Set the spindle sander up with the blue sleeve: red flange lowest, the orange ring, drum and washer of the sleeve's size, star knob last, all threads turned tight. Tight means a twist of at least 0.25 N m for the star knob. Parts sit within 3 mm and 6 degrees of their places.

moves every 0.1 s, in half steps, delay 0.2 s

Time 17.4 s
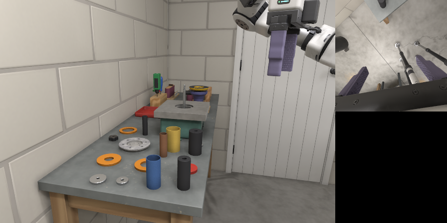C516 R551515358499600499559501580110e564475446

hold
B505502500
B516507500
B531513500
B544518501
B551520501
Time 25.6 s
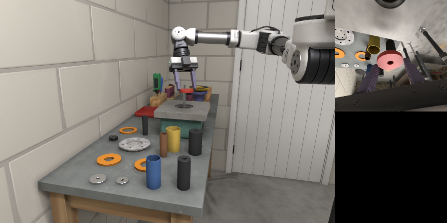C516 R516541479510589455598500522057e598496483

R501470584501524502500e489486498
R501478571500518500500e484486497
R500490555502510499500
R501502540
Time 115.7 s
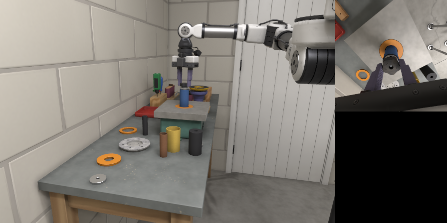C516 R517544505499600500582501442047e605490482

R500484500500498500513
R500456500e496474493
R499428498e492460490
R499412498e490456489
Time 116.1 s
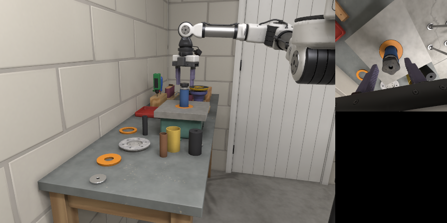C516 R517541506499600500582501443060e605488481

R497416499e490462489
R500430500
R500454500
hold
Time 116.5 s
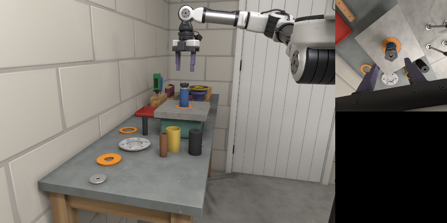C516 R517525505499600501582501443060e603481479

R500496500
hold
hold
hold
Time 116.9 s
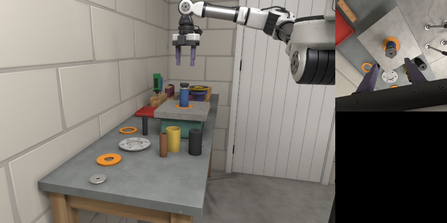C516 R517522505499600500582501443060e602479478

hold
hold
hold
hold
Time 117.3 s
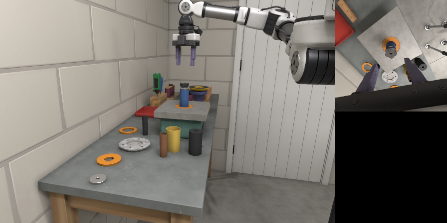C516 R517522505499600500582501443060e602479478

hold
hold
hold
hold
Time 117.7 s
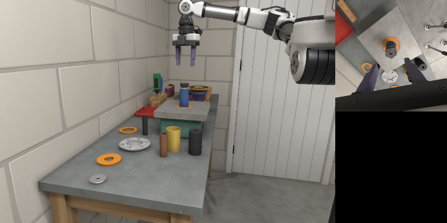C516 R517522505499600500582501443060e602479478

done
